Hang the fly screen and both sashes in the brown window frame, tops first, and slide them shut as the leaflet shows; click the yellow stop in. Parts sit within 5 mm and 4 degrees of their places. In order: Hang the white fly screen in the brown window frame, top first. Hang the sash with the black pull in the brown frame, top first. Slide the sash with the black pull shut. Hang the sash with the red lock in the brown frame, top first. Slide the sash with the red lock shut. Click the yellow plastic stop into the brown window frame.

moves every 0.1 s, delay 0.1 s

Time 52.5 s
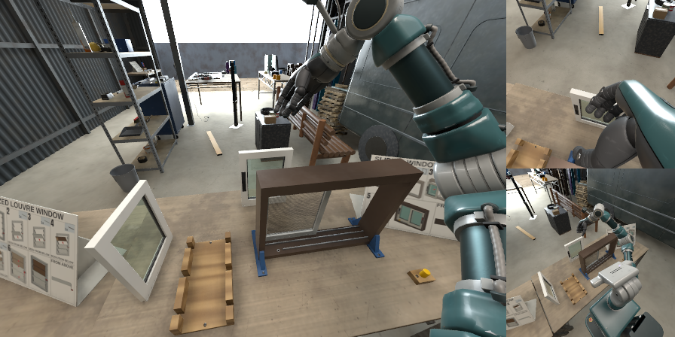C535 R520529359453586479489518598051t515514624i521580626m504581625r488581622l473583609e589539302 E492535

R496473509499495480500
R491493516503495481500
R489517523506495484500
R489534528507496488500
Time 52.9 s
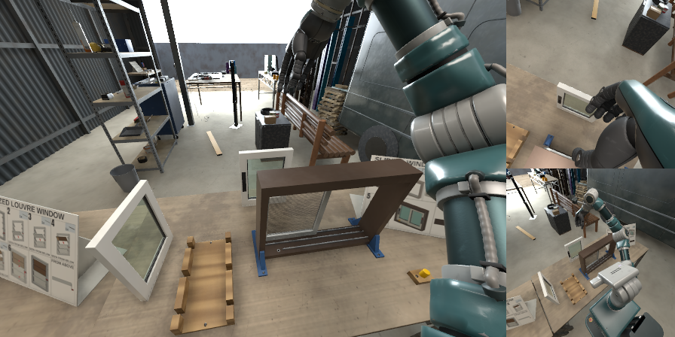C535 R520518363478594475488523597052t515513624i521580626m504581625r488581622l473583609e573523306 E492535

R490545529508497491500
R491548528508498494500
R491548527507499496500e504524508
R492548527506499496500e502523507
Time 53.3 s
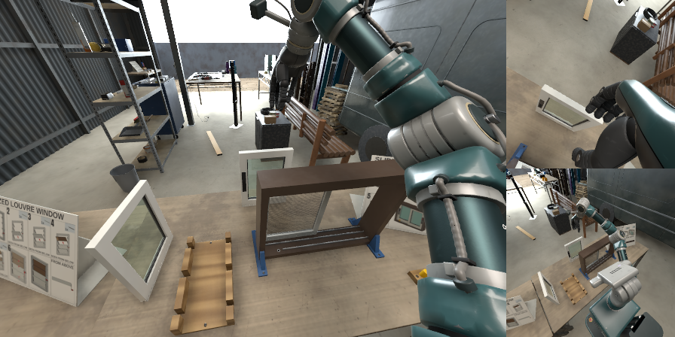C535 R516536377493599485486514598052t515513624i521580626m504580625r488581622l473583609e572532310 E492535

R493549527506499497500e502523507
R493549526507499497500
R495549526506500498500
R495548525506500498500
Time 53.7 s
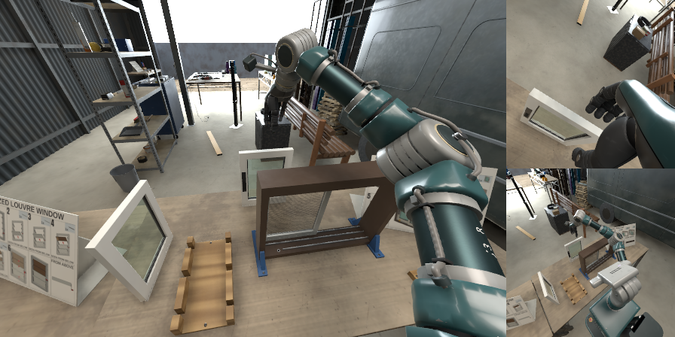C535 R514553387497600492485508599052t515513624i521580626m504580625r488581622l473583609e572538312 E492535

R495546524506500498500
R495539521505500498500
R497523513
R499508504502500500500
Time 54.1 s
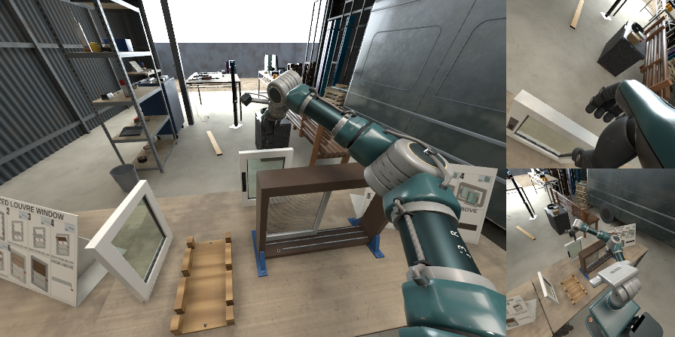C535 R513572397500600499485501599052t515513624i521580626m504580625r488581622l473583609e571548314 E492535

hold
hold
hold
R500509498t500505500i500495500m500495500r500495500l500495500
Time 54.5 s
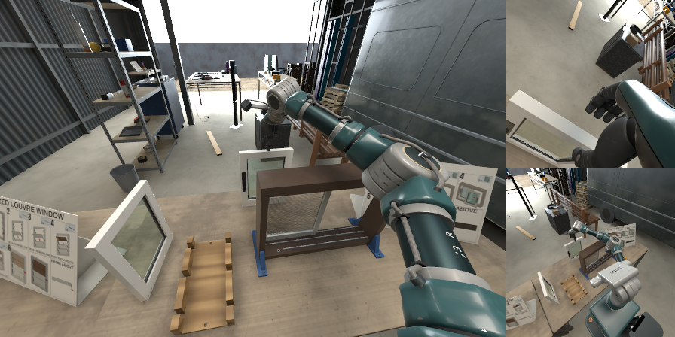C535 R513574399500600500485500599052t515513624i521580626m504580625r488581622l473583609e571549315 E492535

R502519496499500500500
R503529496t500505500i500495500r500495500l500495500e508512498
R501532498t500504500i500494500m500496500r500495500l500495500e508513497
R499535498t500503500i500494500m500496500r500494500l500495500
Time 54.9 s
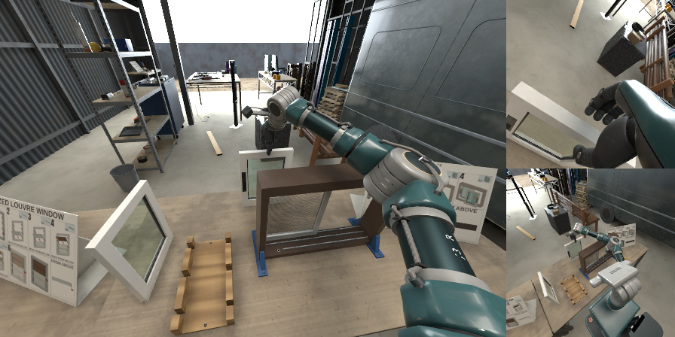C535 R514581398500600500485500599043t515518624i521575626m504576625r488577622l473578609e573552314 E492535

R499534498t500503500i500494500m500496500r500494500l500495500
R499531498t500503500i500494500m500496500r500494500l500495500
R500526499t500504500i500494500m500496500r500494500l500495500
R499519499i500494499m500496500r500494500l500495500
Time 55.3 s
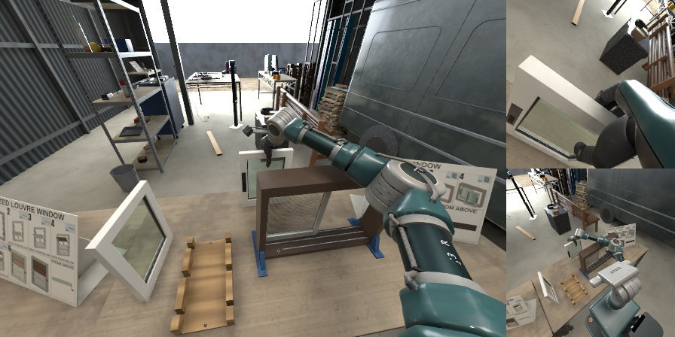C535 R514595398500600499485501599033t515521624i521568626m504571625r488570622l473572609e575559314 E492535

R499513499t500504500i500494499m500496500r500494500l500495500
R499506498t500504500i500495500m500496500r500494500l500495500
R499502498t500504500m500496500r500494500l500495500
Rt500504500i500496500m500496500r500494500l500495500
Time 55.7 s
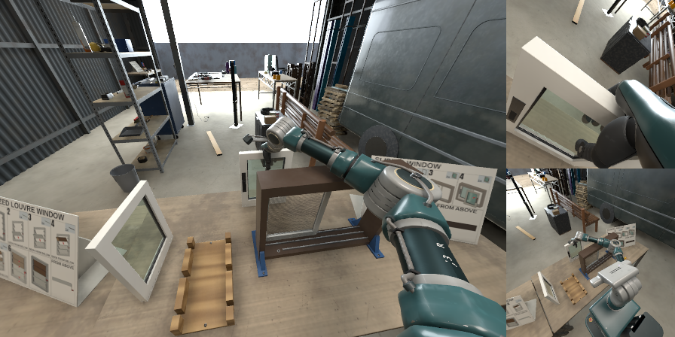C535 R514601398500600500485500599022t515526624i521561625m504566625r488561622l472565609e575562313 E492535

Rt500504500i500495500m500496500r500494500l500495500
Rt499504500i500495500m500496500r500494500l500495500
Rt499505500i500495500m500496500r500494499l500495500
Rt500505500i500495500m500496500l500495500
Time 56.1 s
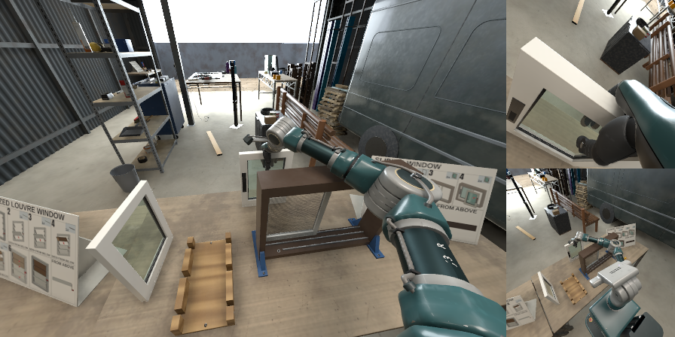C535 R514601398500600500485500599012t515531624i521555626m504561625r488554622l472559609e576562313 E492535

Rt500505500i500496500m500496500r500500499l500495500
Rt500499500m500495500
Ri500499499m500495500
Rm500495500
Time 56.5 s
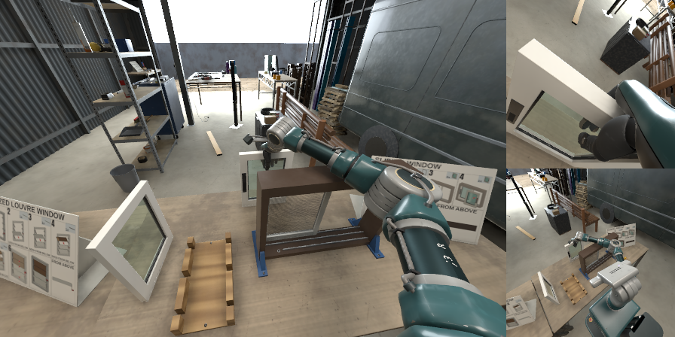C535 R514600398500600500485500599004t515535624i521553626m504556625r487553621l472553609e576562313 E492535

Rt500502500i500498499m500501500l500498500
Rt502519494i499490496m500498498r500499500l500497500
Rt504534485i498481492m500494496r501497499
Rt506540477i497475487m501490494r501495498
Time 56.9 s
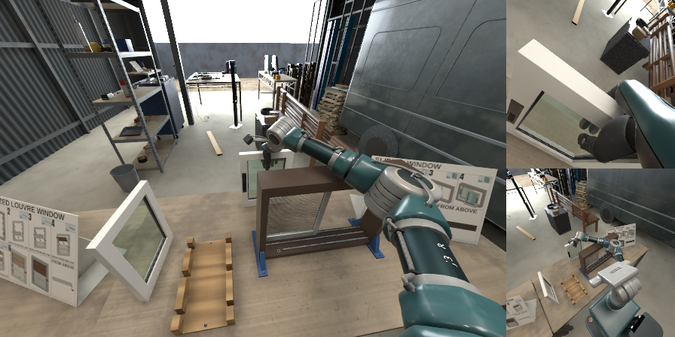C535 R514600398500600500485500599000t515537623i521552625m504553624r487553621l472551609e576562313 E492535

Rt505537479l502496499
Ri498474486m501490495
Rt505537479
Rm500491496
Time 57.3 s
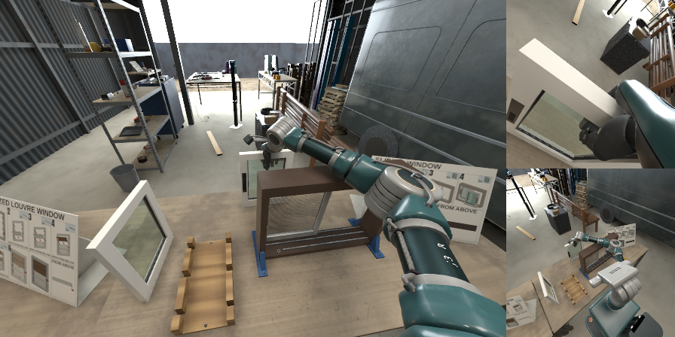C535 R514600398500600500485500599000t515538623i521551625m505551624r488552621l472550610e576562313 E492535

R500499498t506538478l502496499
R500495498
R500490498
R499484499
R497480499
R497481498
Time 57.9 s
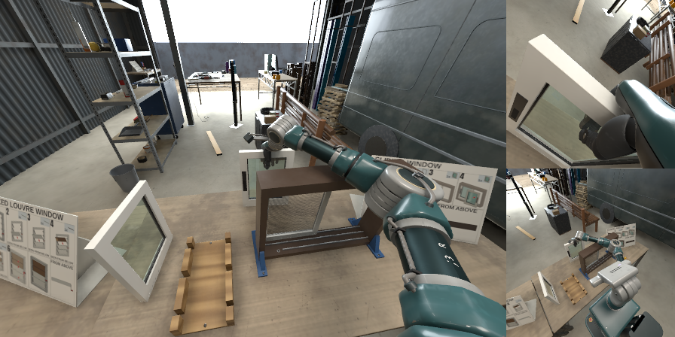C535 R514598398500600499485501599000t516539623i521552626m505551624r488550620l473547609e575561313 E492535

R498484498
Rt504537478i497472485r500499500l500500499
hold
hold
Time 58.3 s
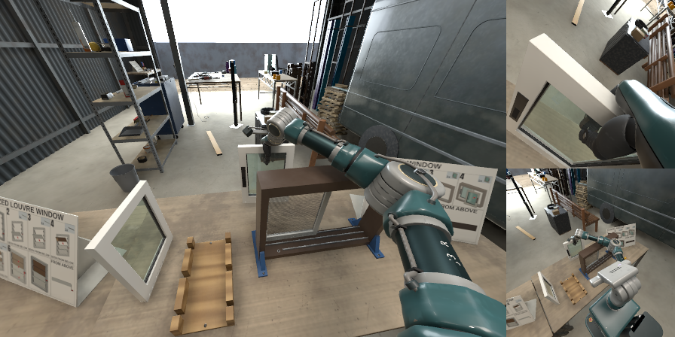C535 R514593398500600500485500599000t516539623i521552626m505551624r488550620l473547609e575559313 E492535

R499496498
R499493498
R499479499e496489501
R499463499e493482502
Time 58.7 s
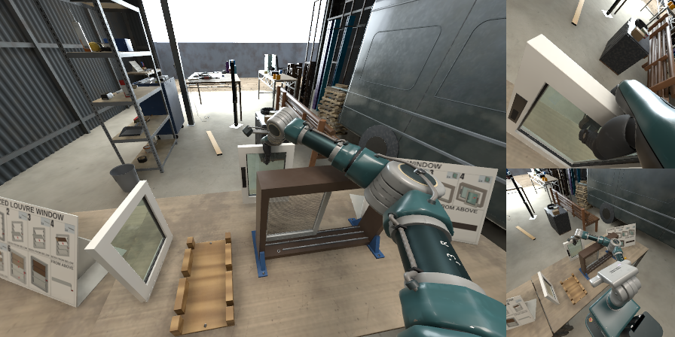C535 R514593398500600499485501599000t516539623i522552626m505551624r488550620l473548608e575557313 E492535

R499448499e492476501
R499442498e488475502
R499441499e486473501
R499442499e484474500
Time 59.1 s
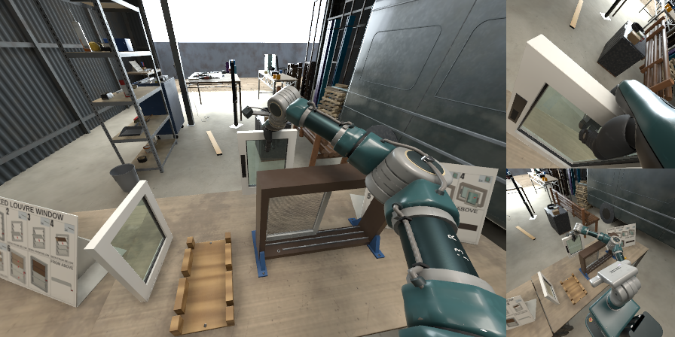C535 R514576398500600500485500599000t516539623i522552626m505551624r488550620l473548608e572550314 E492535

R499445499e483474500
R499453498e484478499
R499470498e489486499
R499486498e494494499
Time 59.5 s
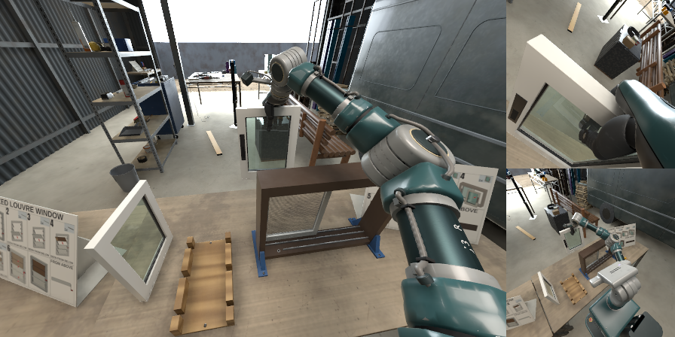C535 R514556398500600500485500599000t516539623i522552626m505551624r488550620l473548608e567539314 E492535

R499497499e496500500
Re497501501
hold
Rt503537479
